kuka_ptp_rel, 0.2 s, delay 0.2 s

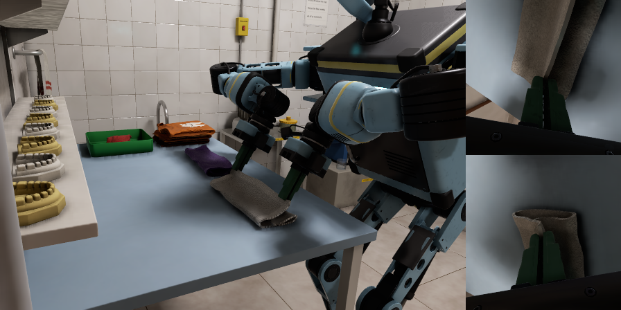R joints 116 45 -100 140 47 -89 8, 432 -163 818, 50 -2 -87, -87 0 -50, 3. L joints 122 22 -105 131 -128 90 23, 428 61 820, 51 1 -86, -86 -1 -51, 4. Torso joints 338. Base. Camera 885 659 1129, -45 -85 -28, -89 46 3

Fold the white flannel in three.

R: PTP_REL {A1 -0.76, A2 -0.27, A3 -0.70, A4 0.05, A5 -1.42, A6 -0.17, A7 0.58}
R: GRIP(0.0)
L: PTP_REL {A1 -0.45, A2 -0.51, A3 -1.35, A4 0.33, A5 -1.73, A6 0.28, A7 1.34}
L: GRIP(6.3)
